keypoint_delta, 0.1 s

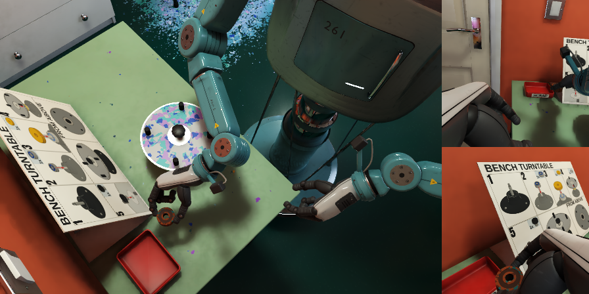R -95 803 188, -21 71 -68, -95 0 30, 23, tips 16 20 124, 16 71 125, 6 45 63. L 195 747 219, -61 71 35, 50 0 86, 17, tips 16 -25 124, 15 -70 126, 7 -44 74. Base. Camera 899, 4 91 41, 100 -4 0

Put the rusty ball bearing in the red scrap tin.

R487500522477500506507500499t502518496i501482495m500500500 L500500500498500496502500504t500500500i500500500m500500500 B502502521
